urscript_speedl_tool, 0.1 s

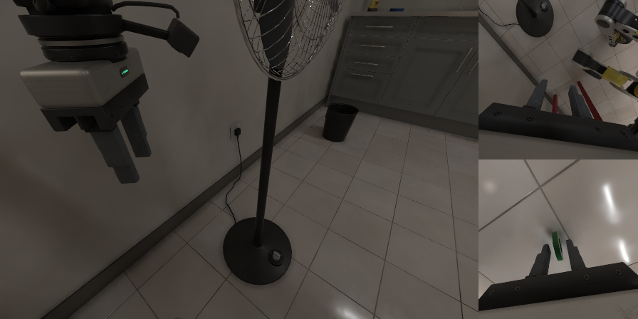R 411 859 -61, 0 100 0, 82 0 57, 32. L -136 152 199, 0 100 0, 8 0 -100, 42. Base. Head 9 37. Camera 900, 0 61 80, 100 0 0

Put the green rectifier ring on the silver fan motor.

speedl(in_tool([0.003, 0.002, 0.001, 0.00, 0.00, 0.00]), a=5) # right
rq_move(195) # right
speedl(in_tool([0.000, 0.000, 0.000, 0.00, 0.00, 0.00]), a=5) # left
rq_move(157) # left
set_base([0.000, 0.000, 0.00])
set_head([0.00, 0.00])
